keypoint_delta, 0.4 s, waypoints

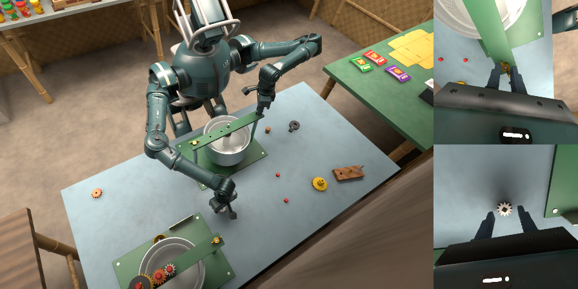R 68 1027 348, 0 100 1, -81 0 -59, 50. L 228 812 719, 0 100 0, 4 0 100, 21. Base. Camera 1061, 4 84 55, 100 -5 0

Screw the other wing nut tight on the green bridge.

R500501499 L505470500501500511499500489 B501500500
